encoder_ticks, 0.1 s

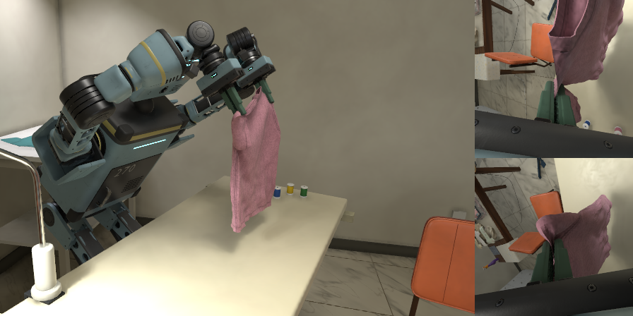R joints 160 30 -82 79 -90 95 -45, 620 -173 1152, 57 6 -82, -81 -7 -58, 4. L joints 159 17 -76 76 87 -95 -27, 600 54 1160, 58 -12 -80, -81 -8 -58, 3. Torso joints 254. Base. Camera 1062 -1034 1303, -44 86 -27, 88 47 5
3873,2392,1113,2947,1023,3123,1537,4,3854,2237,1178,2908,3041,964,1743,3,254,0,0,2048

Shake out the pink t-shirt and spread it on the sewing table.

3852,2391,1135,2949,1006,3135,1536,0,3822,2231,1219,2910,3006,939,1742,0,263,0,0,2048
